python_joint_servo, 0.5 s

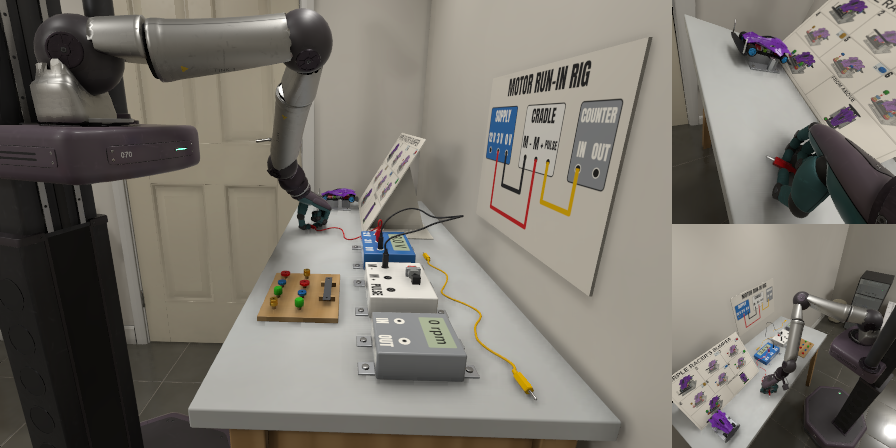R joints -29 84 47 99 37 -42 -69, 257 490 -6, -7 5 -100, 57 82 0, 3, tips 17 33 105, 19 57 106, 7 45 63, -10 43 56, -22 41 51. Torso joints 786. Base. Camera 628 -470 315, -28 92 -28, 95 30 1
arm.servo_j([-0.504, 1.462, 0.826, 1.723, 0.641, -0.736, -1.201])
arm.gripper.move(0.003)
arm.move_thumb(0.017, 0.033, 0.105)
arm.move_index(0.019, 0.057, 0.106)
arm.move_middle(0.007, 0.045, 0.063)
arm.move_ring(-0.010, 0.043, 0.056)
arm.move_little(-0.022, 0.041, 0.051)
torso.move(0.786)
base.move(0.000, 0.000, 0.000)

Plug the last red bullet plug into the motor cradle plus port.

arm.servo_j([-0.441, 1.363, 0.842, 1.797, 0.691, -0.690, -1.216])
arm.gripper.move(0.015)
arm.move_thumb(0.017, 0.027, 0.106)
arm.move_index(0.017, 0.068, 0.108)
arm.move_middle(0.007, 0.044, 0.073)
arm.move_ring(-0.010, 0.041, 0.062)
arm.move_little(-0.022, 0.039, 0.056)
